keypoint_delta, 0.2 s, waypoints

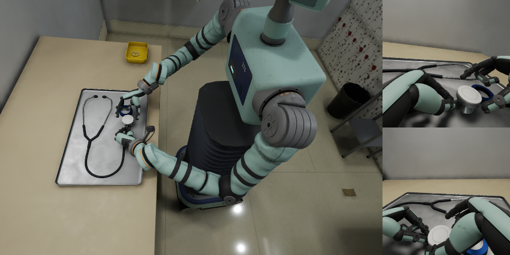R -153 712 492, -5 64 -76, -100 -2 5, 41, tips 13 2 105, 12 76 106, 5 36 61. L -151 740 449, -4 55 84, 100 0 5, 0, tips 13 -35 105, 14 -47 106, 5 -38 52. Base. Camera 1561, 11 83 54, 99 -13 0

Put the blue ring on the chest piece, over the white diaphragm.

R491469487512544551504540541t500499500i500502500m500500501 L502500501496500499496500498t507459471i511543468m500501501 B500500501
